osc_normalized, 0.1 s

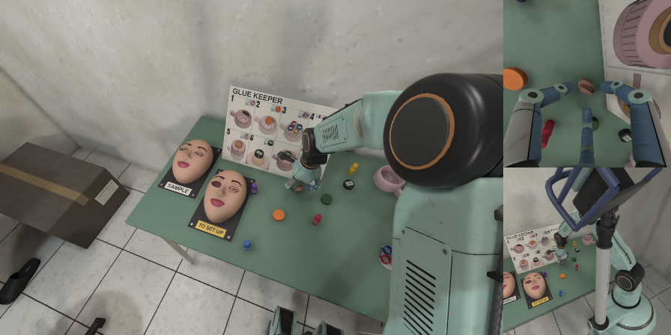R 469 191 52, 8 4 -100, 76 -65 4, 48, tips 0 -32 147, 28 16 147, -28 16 147. Base. Camera 42 232 707, 55 18 -82, 31 -95 0

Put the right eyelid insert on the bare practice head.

[0.003, -0.001, -0.013, 0.000, 0.000, 0.000, 0.32, 0.000, 0.000, 0.000, 0.000, 0.000, 0.000, 0.000, 0.000, 0.000, 0.000, 0.000, 0.000]
